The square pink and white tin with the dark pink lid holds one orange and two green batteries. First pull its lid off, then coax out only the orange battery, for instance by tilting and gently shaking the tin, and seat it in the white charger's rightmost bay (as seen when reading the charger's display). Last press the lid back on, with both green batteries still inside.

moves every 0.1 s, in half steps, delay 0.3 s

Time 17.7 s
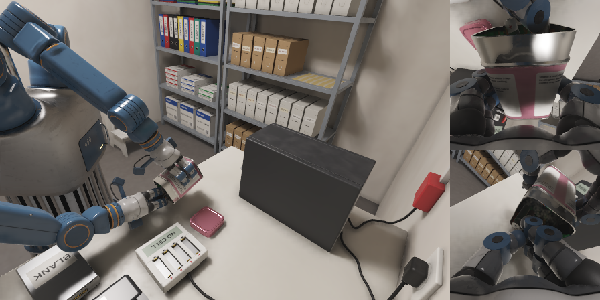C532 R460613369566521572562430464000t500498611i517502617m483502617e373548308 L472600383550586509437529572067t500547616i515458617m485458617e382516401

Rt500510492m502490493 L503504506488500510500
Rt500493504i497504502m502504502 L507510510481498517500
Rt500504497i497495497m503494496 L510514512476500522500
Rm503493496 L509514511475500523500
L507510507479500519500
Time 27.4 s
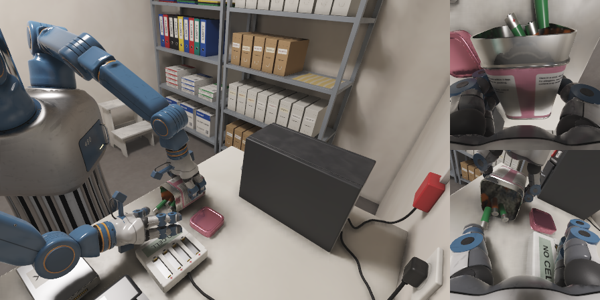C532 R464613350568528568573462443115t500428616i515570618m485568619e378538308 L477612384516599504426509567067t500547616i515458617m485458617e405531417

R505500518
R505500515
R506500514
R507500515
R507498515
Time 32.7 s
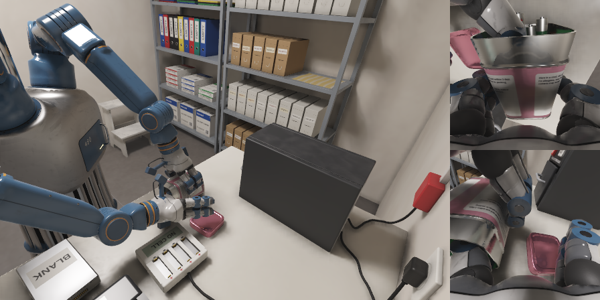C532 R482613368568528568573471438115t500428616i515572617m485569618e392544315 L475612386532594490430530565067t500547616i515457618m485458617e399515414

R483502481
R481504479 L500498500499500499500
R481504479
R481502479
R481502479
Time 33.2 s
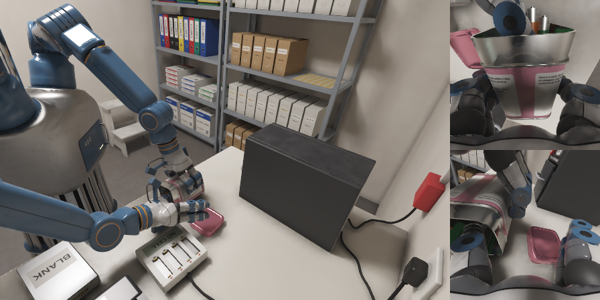C532 R478613364568527568573471438115t500428616i515572617m485570618e389543314 L475611386532594490430530565067t500547616i515458618m485458617e399515414

R483504481
R483504483
R484500485t500499499
R483492486
R481478491
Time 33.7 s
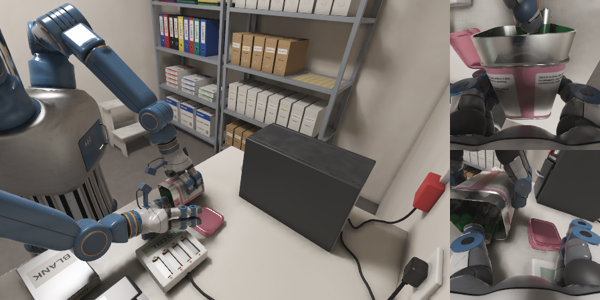C532 R474614360568527568573471438115t500429616i515572617m485570618e386541312 L475611386532594490430531565067t500547616i515458618m485458617e399515414

R479464493e484466490
R476462493e481460491
R477466492t500501501e481468491 L497498500
R486480495e487480496
Rt500500501
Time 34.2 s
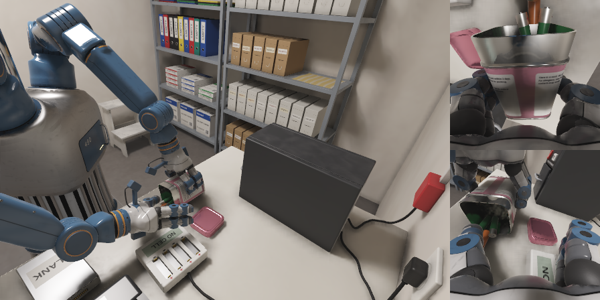C532 R468607356568528567573470438115t500428615i515572617m485570618e381534309 L475611386532594490430531565067t500547616i515458618m485458617e399515414

hold
hold
R497490494t500502500i500496500m500498499 L502498504
R495478487t500509500i500490500m500492499 L504498507
R492466479t500512500i500488500m500489499 L510500512499500501500t500480496i501518496m500518496
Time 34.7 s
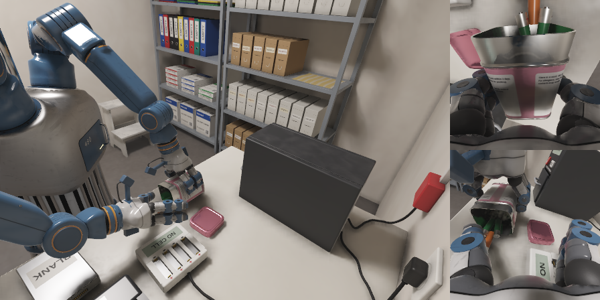C532 R466605356568528568573470438115t500428616i515572617m485570618e379531308 L475611386532594490430531565067t500547616i515458618m485458617e399514414

R492462476t500511500i500491499m500491499 L515500517
R494472483t500511500i500491499m500491499 L517500519497500500500
R497484492t500511499i500490499m500490499 L517502519496500502500
R498494496t500511500i500489500m500489500 L519502521494500506500
Rt500511500i500489500m500489500 L517500522490500510500
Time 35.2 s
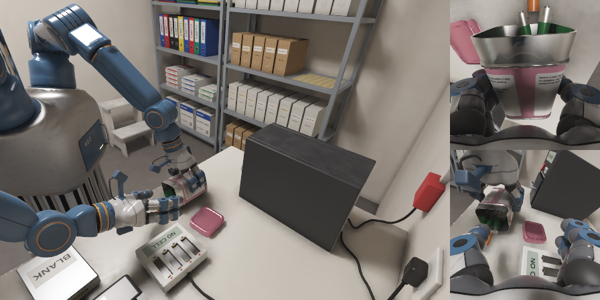C532 R465598351568528568573470438096t500440616i515559618m485558618e377525308 L477612388531594489430531565067t500547616i515458618m485458617e402515416

Rt500502500i500499500m500499500 L519496524479500519500
Rt500508499i500494499m500494499 L519490521469500526500
Rt500504500i500496500m500496500 L522488521464494529500
Rt500504500i500495500m500495500 L523488516461488529500
R496500502496496502500t500504500 L523486511461480526500
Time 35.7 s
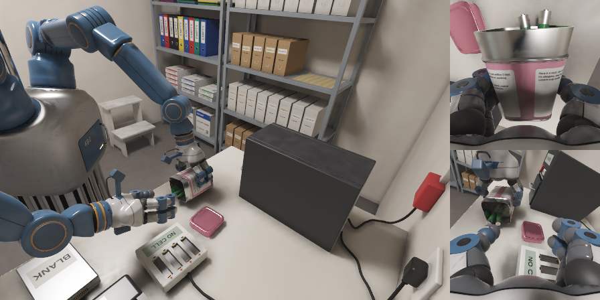C532 R465597350568528568573470438072t500452616i515547618m485547618e377523308 L482611394521595478426530561067t500547616i516458618m485458617e410515426

R492500503489492503500t500510498i500492499m500492499 L523484505462472522500
R487502507482484505500t500502500i500499500m500499500 L523482502462468519500
R483504509476478508500t500498500i500499500 L521482504464466518500
R483504509473478508500m500502500 L521484504465464519500
R480504509470476508500i500501500m500501500 L523486502465464519500e511514535
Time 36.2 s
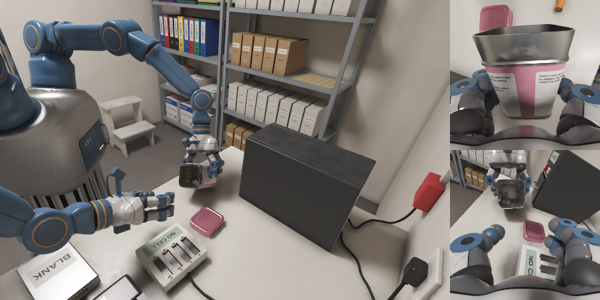C532 R463597351563534570578467446055t500462615i515540617m485540617e379519309 L489607397506583445409528531067t500548616i515458618m485458617e423521448

R480504509470476508500 L523490499465464514500
R480504509472476509500 L521498498465462511500
R480504509471474511500 L520502500465462511500
R482504510469474509500 L520506500466462509500
R480504512470476508500 L520506497468462508500
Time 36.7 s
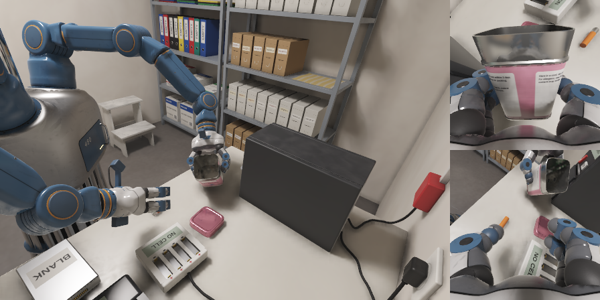C532 R459598353546555570588463471060t500458616i515541617m485541617e385509314 L495605398516565426402519495067t500548616i515458618m485458617e426524457

R479504510472476509500 L517506497470466508500
R483504509472476509500 L511504497478474506500
R489504512472476509500 L503502506480484500500
R497506511473478508500 L480504541463494487500
R505504513478482506500 L457508580441500472500
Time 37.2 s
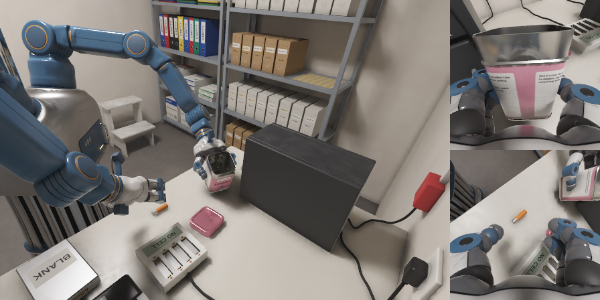C532 R454600356525576560594467503061t500458616i515541617m485541617e393497324 L500607397539544419409503458067t500547616i515458618m484458617e428532469

R510504515478482506500 L464502576444498472500
R515508517473478508500 L504498490489500495500e497524486
R517510514472476509500 L534494424523502511500e514470422
R522512512472476509500 L519494449511502505500
R520510517472476509500 L493504507493500496500
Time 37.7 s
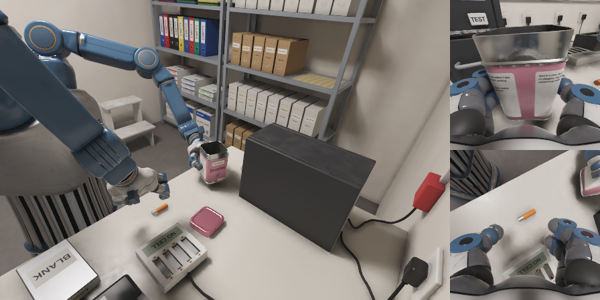C532 R455602361508591541592478531061t500458616i515541617m485541617e405490339 L496609408547510412412500453067t500547616i515458618m484458617e426548485

R519506524470476508500 L488518530491500495500
R517506519475480506500 L493526519
R512508508482486505500 L494526500
R507504501489492503500 L496518496
L497510500
